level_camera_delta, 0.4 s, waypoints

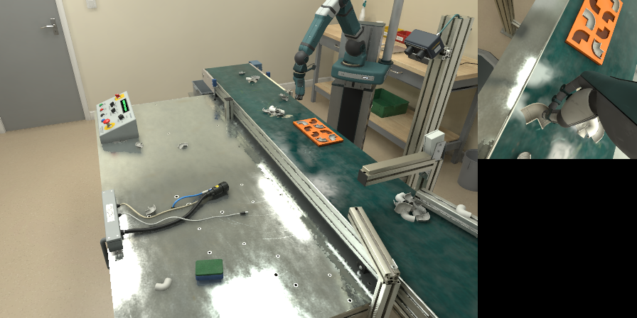R 329 806 1939, -9 82 57, 2 57 -82, 0, tips 23 35 125, 22 48 119, 5 40 64. Base. Camera 1774, 0 53 85, 100 0 0

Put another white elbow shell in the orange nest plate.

R535501422502433503500t501502499i500499500m500500500
